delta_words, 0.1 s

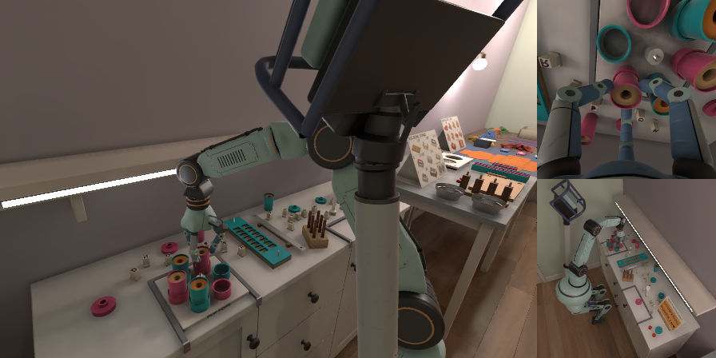R -167 493 633, 0 100 1, -91 1 -41, 41, tips 0 -30 146, 24 14 147, -24 14 147. Base. Camera 573, 2 38 93, 100 -5 0

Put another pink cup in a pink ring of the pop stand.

R left 1 up 16 away 4 tipaway 1 tipleft 1 open 9t500493500i506504500m493504500 B500500500
